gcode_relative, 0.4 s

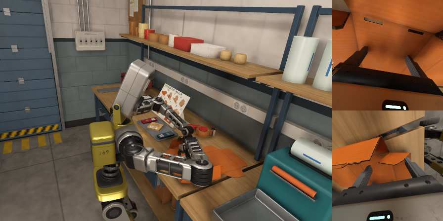R 390 -149 90, 17 9 -98, -98 -5 -18, 92. L 464 23 17, 2 -25 -97, 100 6 0, 106. Base. Camera -143 -991 890, 35 84 -41, 93 -36 7

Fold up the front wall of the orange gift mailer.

T1 G91 G1 X31.3 Y3.2 Z5.5 A-0.1 B2.3 C0.2 S89.9
T2 G91 G1 X0.0 Y0.0 Z0.0 A0.0 B0.0 C0.0 S105.9
